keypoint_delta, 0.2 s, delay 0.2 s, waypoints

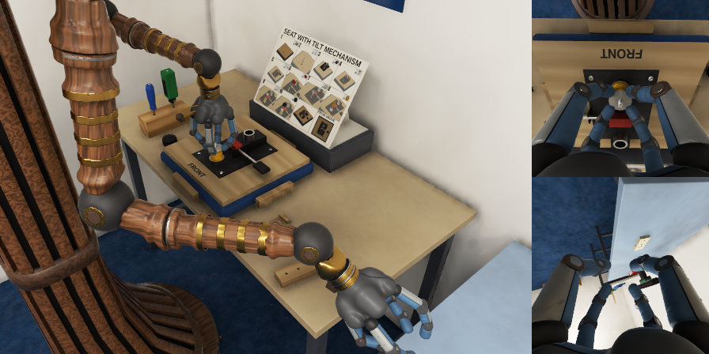R 267 829 512, 68 67 -30, 71 -70 3, 53, tips 0 -37 179, 36 0 179, 0 36 179, -37 0 179. L -179 845 1224, 0 100 -2, -99 0 11, 36, tips 0 27 179, 27 0 179, 0 -29 179, -29 -1 179. Base. Camera 1772, -1 62 78, 100 2 0

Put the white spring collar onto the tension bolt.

R500500500497503500503497500t500501500i501500500m500500500r500500500 L499501499509500501496498503t500498499i498500499m500502499r502500499 B500500500
